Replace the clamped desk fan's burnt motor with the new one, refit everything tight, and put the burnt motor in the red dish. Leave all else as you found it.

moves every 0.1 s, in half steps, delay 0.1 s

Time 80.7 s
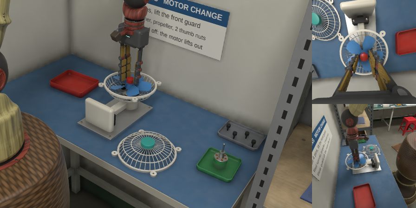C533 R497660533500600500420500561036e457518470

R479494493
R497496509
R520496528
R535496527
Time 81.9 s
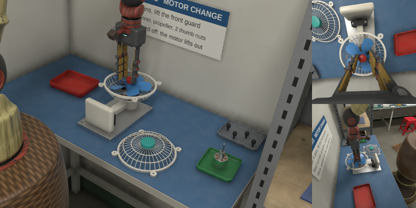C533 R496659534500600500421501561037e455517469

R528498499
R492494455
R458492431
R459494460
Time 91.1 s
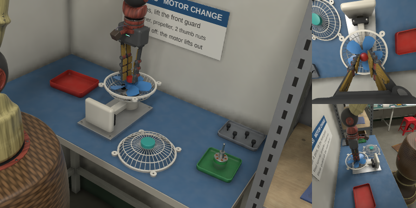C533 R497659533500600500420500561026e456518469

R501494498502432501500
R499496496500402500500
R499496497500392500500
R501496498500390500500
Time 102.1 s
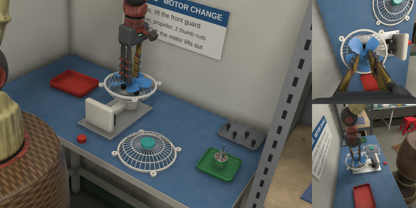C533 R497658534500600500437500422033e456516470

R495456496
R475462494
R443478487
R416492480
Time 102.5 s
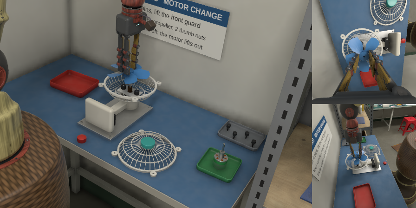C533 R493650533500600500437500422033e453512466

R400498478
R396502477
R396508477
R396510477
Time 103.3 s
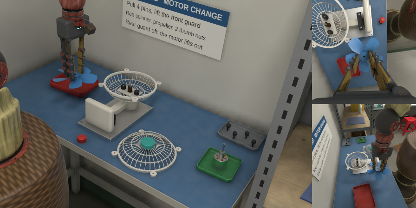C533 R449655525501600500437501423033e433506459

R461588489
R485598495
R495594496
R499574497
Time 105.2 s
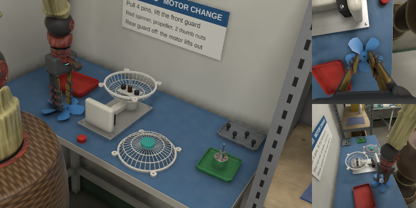C533 R441684523500600500437500423036e433521477

hold
hold
R503486499
R506464500500502500500
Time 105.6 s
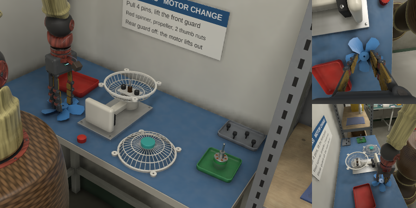C533 R441684523500600500437500422043e433521477

R521440505500508500482
R544424509500518500500
R564418516500526500500
R572420518500530500500
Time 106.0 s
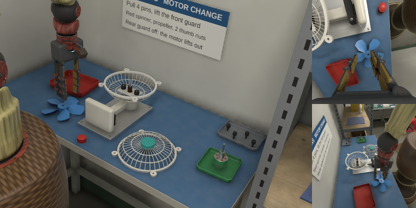C533 R448671525500600500430500429043e434515471

R579430523500532500500
R585446523499534497500
R590462522499538497500
R589476524498538499500
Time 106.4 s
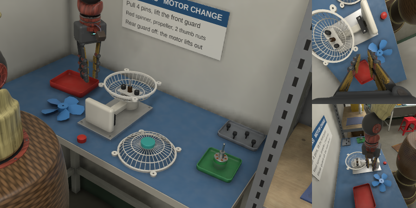C533 R465658530500600500415500448025e440510465

R591484525500538500500
R590488522501538498500
R578498518501532498500
R557516513501524498500
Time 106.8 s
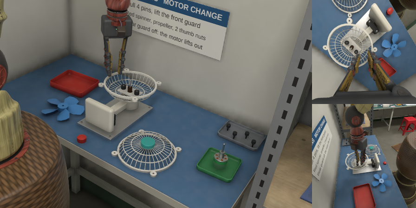C533 R485655536499600500403499474025e449513468

R532536505501514498500
R513544500
R501536498
R499514497501500498500
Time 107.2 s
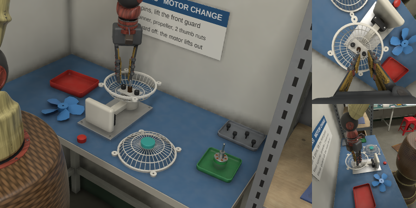C533 R491663537499600500401499483025e455518473

hold
hold
hold
hold
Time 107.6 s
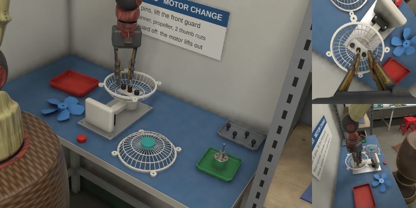C533 R491664537500600500401500483025e455519474

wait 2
R501508498
R501520498
R501524498
R501518498
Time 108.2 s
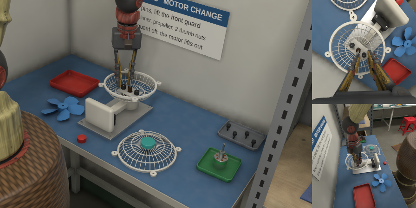C533 R491667538500600500401500483025e456521475

R499510497
hold
hold
R499496496500500500474
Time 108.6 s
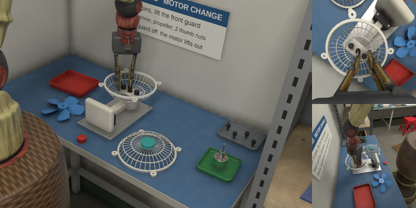C533 R491670538500600500401500483025e457523476

hold
hold
hold
hold
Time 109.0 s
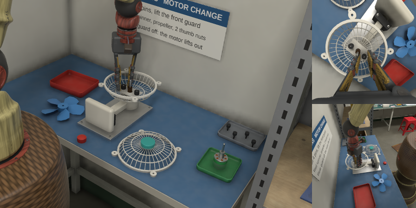C533 R491670538500600500401500483022e457523476

hold
hold
hold
hold
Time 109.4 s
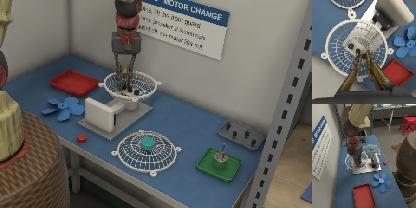C533 R491670538500600500401500483014e457523476

hold
R499496497500494500500
R499496497500460500500
R499496497502422501500
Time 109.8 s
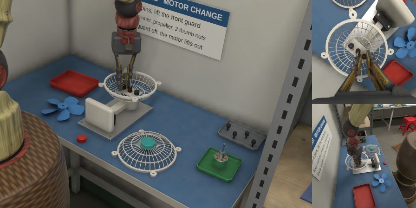C533 R491670538500600500403500478014e457523476

R499496497502404501500
R501496496500410500512
R501496496500444500500
R501496496500480500500
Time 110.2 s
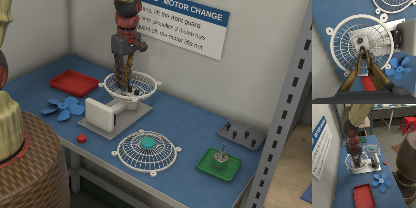C533 R491670538500600500435500424014e456523476

hold
hold
R499496497
R499496497
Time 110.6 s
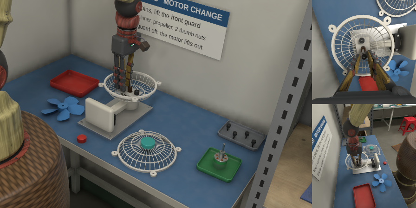C533 R491670538500600500438500421026e456523476

R500494487
R501492479
R491492490
R482494511
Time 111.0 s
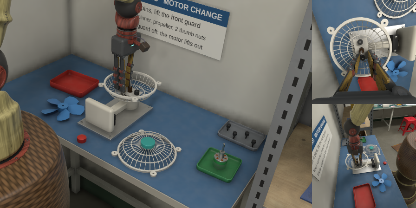C533 R491669536500600500438500422027e456522475

R486496523
R502496526
R529496501
R544498471
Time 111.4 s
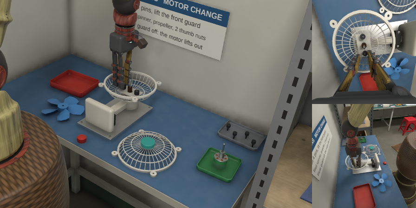C533 R490669540500600499438500422027e455523477

R522496467
R485496482
R464496500
R467496516500498500500
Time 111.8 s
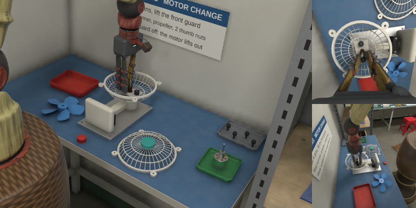C533 R492669535500600500438500422027e457522475

R483496524
R506496521
R533496496
R544498469
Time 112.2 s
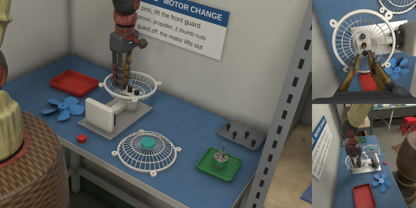C533 R490669540500600499439500421027e456523477

R521496469
R485496482
R464496500
R468496514
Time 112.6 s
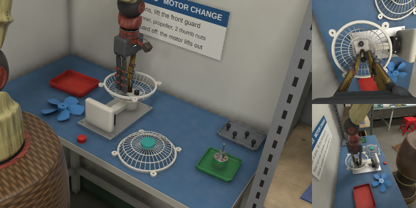C533 R492669535500600500438500421027e457522475

R484496522
R505496523
R532496498
R544498471
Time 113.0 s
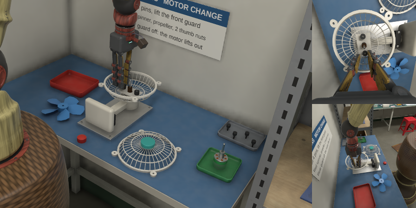C533 R490669540500600500439500421027e456523477

R521496469
R485496482
R465498498
R468496514
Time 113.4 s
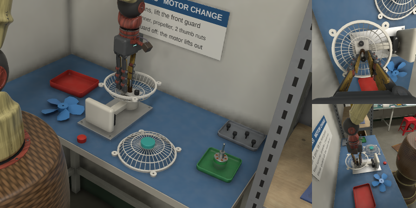C533 R492669535500600500438500421027e457522475

R484496522
R506496521
R532496498
R544498471
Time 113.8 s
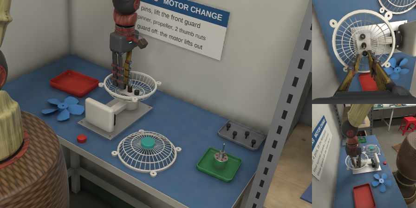C533 R490669540500600500439500421027e455523477

R521496469
R485496482
R465498498
R466496512
